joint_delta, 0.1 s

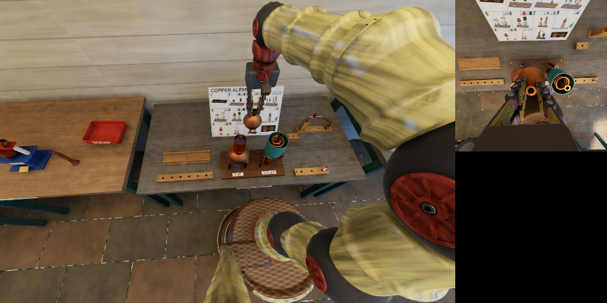R joints -8 -13 20 99 0 73 8, 459 58 408, 1 -1 -100, 0 -100 1, 21. Torso joints 120. Base. Camera 39 188 872, 47 -3 -88, -6 -100 0

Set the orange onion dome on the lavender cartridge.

R446466498528505511553493
